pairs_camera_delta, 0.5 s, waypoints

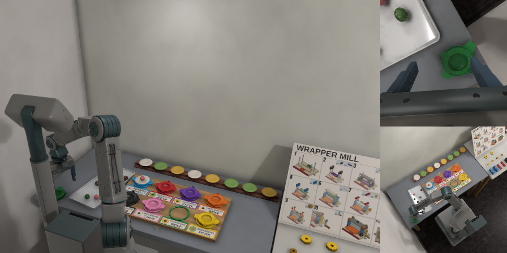R -590 259 1590, -4 88 47, -77 28 -58, 88. Base. Camera 1071, 3 -89 -46

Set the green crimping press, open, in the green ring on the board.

position x=-44 y=+23 z=+16 rotation rx=+0.0 ry=-1.0 rz=-0.6 | base forward=+0 left=+0 turn_left=+0.0
